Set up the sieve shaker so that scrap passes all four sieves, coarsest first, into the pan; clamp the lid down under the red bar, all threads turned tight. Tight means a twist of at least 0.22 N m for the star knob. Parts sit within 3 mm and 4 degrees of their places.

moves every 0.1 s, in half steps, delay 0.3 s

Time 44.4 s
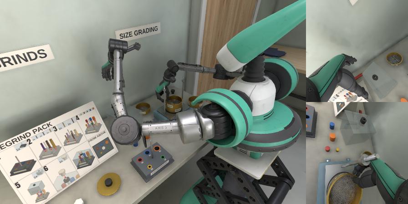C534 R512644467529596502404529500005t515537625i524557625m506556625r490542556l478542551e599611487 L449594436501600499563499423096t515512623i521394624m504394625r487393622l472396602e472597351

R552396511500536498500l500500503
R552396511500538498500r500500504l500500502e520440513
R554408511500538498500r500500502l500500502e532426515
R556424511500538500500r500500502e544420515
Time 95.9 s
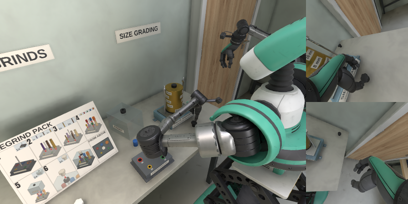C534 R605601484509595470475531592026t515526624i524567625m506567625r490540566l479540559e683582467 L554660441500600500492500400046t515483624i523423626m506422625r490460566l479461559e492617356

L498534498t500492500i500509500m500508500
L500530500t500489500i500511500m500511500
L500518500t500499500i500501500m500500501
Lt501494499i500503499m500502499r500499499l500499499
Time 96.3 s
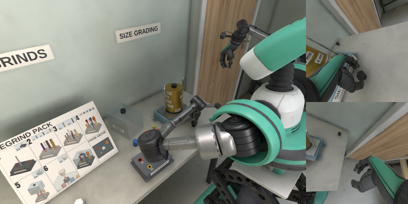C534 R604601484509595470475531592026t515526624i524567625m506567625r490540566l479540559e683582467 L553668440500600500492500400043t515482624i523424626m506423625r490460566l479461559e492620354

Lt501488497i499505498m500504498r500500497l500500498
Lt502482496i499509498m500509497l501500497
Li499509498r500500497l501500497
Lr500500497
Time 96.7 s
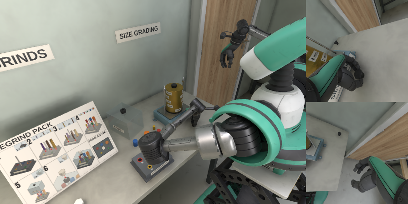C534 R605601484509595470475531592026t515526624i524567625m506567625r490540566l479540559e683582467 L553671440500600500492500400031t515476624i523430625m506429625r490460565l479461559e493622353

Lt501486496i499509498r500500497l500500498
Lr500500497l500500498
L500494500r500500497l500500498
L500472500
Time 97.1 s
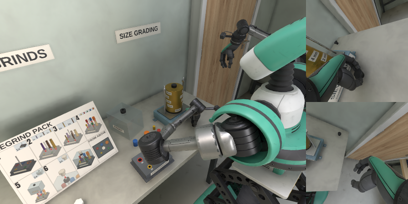C534 R605601484509595470475531592026t515526624i524567625m506567625r490540566l479540559e683582467 L553671440500600500492500400028t515474624i524431625m506430624r490460561l479461556e493622353

L500444500t501485496r500499498l500499498
L500420500e488462512
L502406498e486456514
L502398500r499499499l500499499e488454518
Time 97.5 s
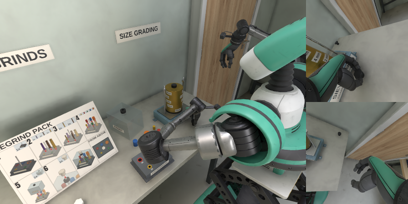C534 R604601484509595470475531592026t515526624i524567625m506567625r490540566l479540559e683582467 L553668440500600500492500400028t515474624i524431625m506430624r490460559l479461553e493621353

L502396500e490458518
L500396500e495454520
L500398498r500499499l500499499e497452520
L500402498e499454522
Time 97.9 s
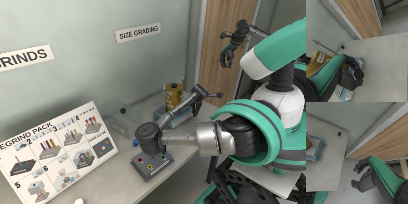C534 R605601484509595470475531592026t515526624i524567625m506567625r490540566l479540559e683582467 L553649440500600500492500400028t515474624i524431625m506430624r490459557l478459552e490613356

L502408498e499458520
L500426500500502500500
L500446500
L500472500
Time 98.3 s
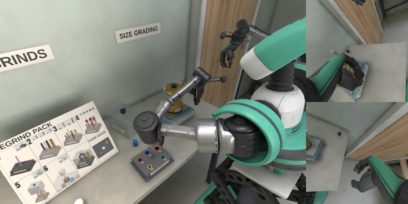C534 R605601484509595470476531592026t515526624i524567625m506567625r490540566l479540559e683582467 L553626440500600500492500400028t515474624i524431625m506430624r490458556l478458551e490602362

L500488500
hold
hold
hold
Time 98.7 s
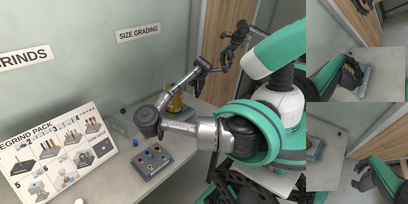C534 R605601484509595470475531592026t515526624i524567625m506567625r490540566l479540559e683582467 L553618440500600500491500400028t515474624i524431625m506430624r490458556l478458551e490598363

hold
L500502500
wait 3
B501503503
B503514514
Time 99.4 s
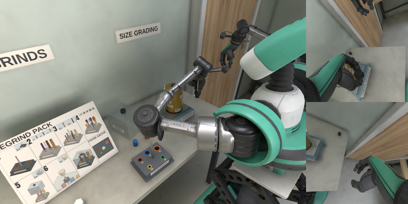C534 R605601484509595470475531592026t515526624i524567625m506567625r490540566l479540559e683582467 L553619440500600500492500400028t515474624i524431625m506430624r490458556l478458551e490598363

B506529528
B509543542
R484496490500500498500 B511553552
B512559558
R498498496 B512560559
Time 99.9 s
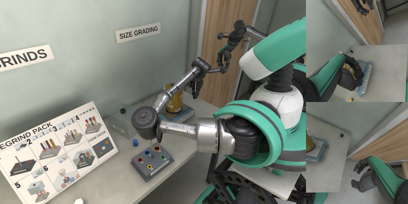C534 R597601482509595470472531591026t515526624i524567625m506567625r490540566l479540559e674582468 L547618437499600500495500400028t515474624i524431625m506430624r490458556l478458551e485598356

B511556555
B509547547
B507535535
B505521521
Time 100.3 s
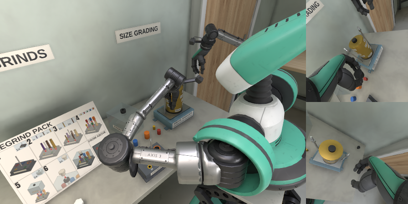C534 R555601466515595472458532585026t515526624i524567625m506567625r490540566l479540559e636582465 L513619413500600500511500401028t515474624i524431625m506430624r490458556l478458551e467598325

L508498508 B503510511
B507511513
B514522526
B521537540
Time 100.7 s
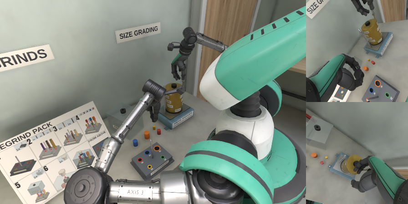C534 R529600451518595474449531580026t515526624i524567625m506567625r490540566l479540559e611582460 L494619394500600501522501402028t515474624i524431625m506430624r490458556l478458551e457598303

B526548551
B529554558
B529554559
B527550555
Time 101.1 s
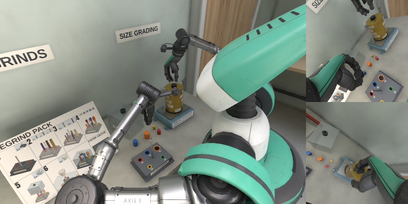C534 R516601446518595474444531576026t515526624i524567625m506567625r490540566l479540559e594582458 L484618387499600499528500404028t515474624i524431625m506430624r490458556l478458551e451598291

B523542547
B518531535
B510518521
hold
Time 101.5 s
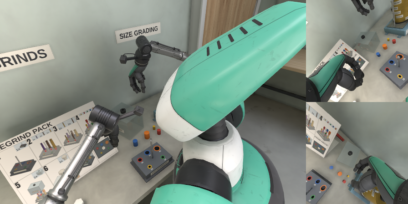C534 R475601421524595479432532566026t515526624i524567625m506567625r490540566l479540559e552582447 L453619357500600500544500410028t515474624i524431625m506430624r490458556l478458551e439598259

hold
hold
hold
hold
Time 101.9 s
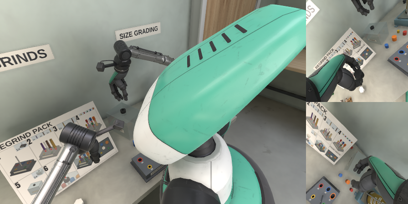C534 R459601409525595481428532561026t515526624i524567625m506567625r490540566l479540559e535582441 L442619344500600501550500413028t515474624i524431625m506430624r490458556l478458551e435598245

hold
hold
hold
hold
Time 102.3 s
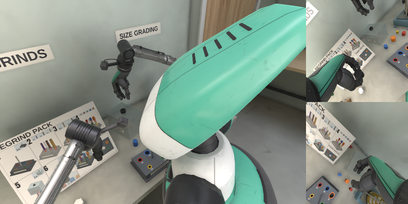C534 R461601410525595480428532561026t515526624i524567625m506567625r490540566l479540559e535582441 L444619345500600500550500413028t515474624i524431625m506430624r490458556l478458551e436598246

hold
R476518511496502502500t500497500i500503500m500503500
R453538525492504504500t500492500i500508500m500508500
R433554540486504504500t500487500i500514500m500513500
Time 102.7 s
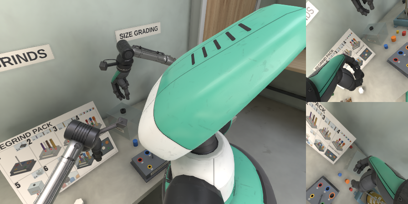C534 R461601410525595480428531561026t515526624i524567625m506567625r490540566l479540559e535582441 L444618345500600500550500413028t515474624i524431625m506430624r490458556l478458551e436598246

R423562546484506506500t500489500m500511500
R419566548484506506500
R417566546486506508500
R417568546484506508500
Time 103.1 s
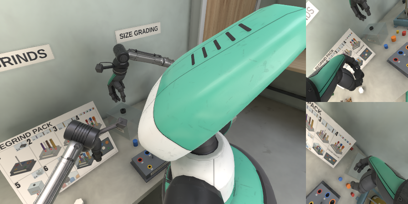C534 R453607414522594475428533561040t515519624i524575625m506575625r490540566l479540559e534584441 L444618345500600500550500413028t515474624i524431625m506430624r490458556l478458551e436598246

R417568546484508508500e462512495
R419568546484508508500e452510491
R421566542484508508500
R427566532488506508500
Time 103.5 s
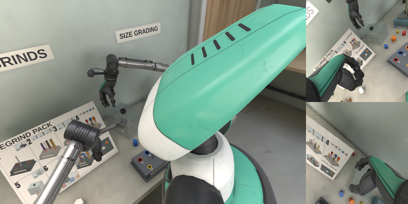C534 R436621424517591463429537560053t515513624i524581625m506581625r490540566l479540559e527588441 L443618345500600500550500413028t515474624i524431625m506430624r490458556l478458551e436598246

R434566520492504506500
R438564510494502506500
R440566506494502506500
R446562501496502508500
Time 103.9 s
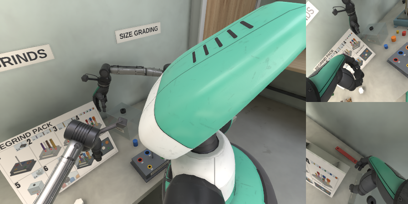C534 R420635432511588453430541559054t515513624i524581625m506581625r490540566l479540559e517591439 L444619345500600500550500413028t515474624i524431625m506430624r490458556l478458551e436598245

R454556497498502508500
R462552493500500510500e474516489
R466552491504498512500
R468550491506498512500
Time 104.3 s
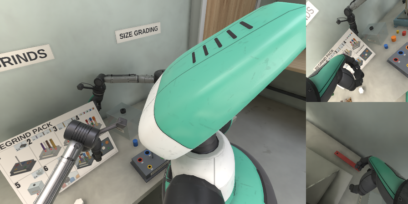C534 R408648433508586449429541558054t515513624i524581625m506581625r490540566l479540559e506596435 L443619345500600500550500413028t515474624i524431625m506430624r490458556l478458551e436598245

R468546491504496510500
R474544493504498510500
R478538493504498508500
R486524494502498506500
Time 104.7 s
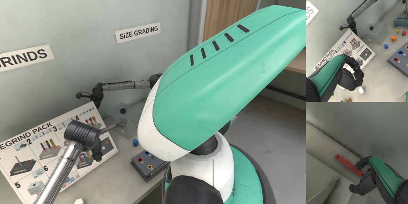C534 R400659432502587451426535558054t515513624i524581625m506581625r490540566l479540559e502600432 L443618345500600500550500413028t515474624i524431625m506430624r490458556l478458551e435599246

R492510498
R498502500
hold
hold
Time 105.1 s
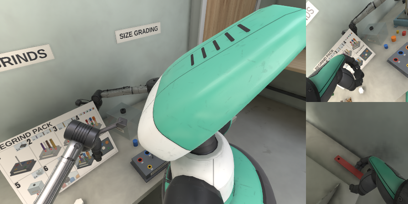C534 R395667431499588453423529557054t515513624i524581625m506581625r490540566l479540559e498604429 L443618345500600500550500413028t515474624i524431625m506430624r490458556l478458551e435599246

hold
R494510502506496508500
R488522502514490514500
R484528500518484516500
R482522500520480513500
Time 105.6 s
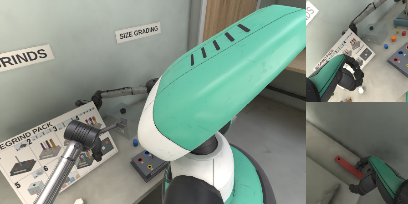C534 R395667431499588453423529557054t515513624i524581625m506581625r490540566l479540559e498604429 L443618345500600500550500413028t515474624i524431625m506430624r490458556l478458551e435599246

R484518498524478511500
R486512496524478509500
R488508496522480507500
R490508498516484506500
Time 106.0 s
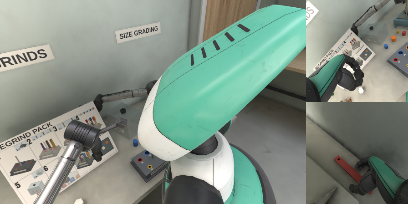C534 R392672432494593463415515551054t515513624i524581625m506581625r490540566l479540559e498607429 L443618345500600500550500413028t515474624i524431625m506430624r490458556l478458551e435599246

R494510498510490504500
R496510500506494502500
R500510500502498500500
Rm500503501
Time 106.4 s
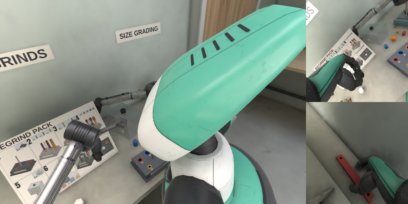C534 R389674432494597477408504539053t515513624i524581625m506581625r490540566l479540559e497608428 L443618345500600500550500413028t515474624i524431625m506430624r490458556l478458551e435599246

Rm500504501
Rt500504500i500497500m500499501
Rt500506500i500495500m500497501
Ri500495500
Rt500504500i500495500m500496501
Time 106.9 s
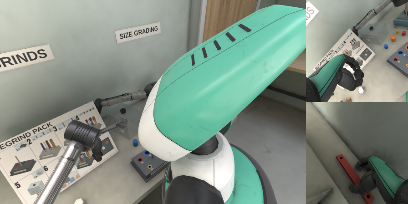C534 R388675432493598480407501537052t515512624i524581625m506579624r490540566l479540559e496608427 L444618345500600500550500413028t515474624i524431625m506430624r490458556l478458551e435599246

R502508498t500504500i500495500m500496501
Rt500499500i500495500
Ri500496500m500496500
Ri500496500m500495500
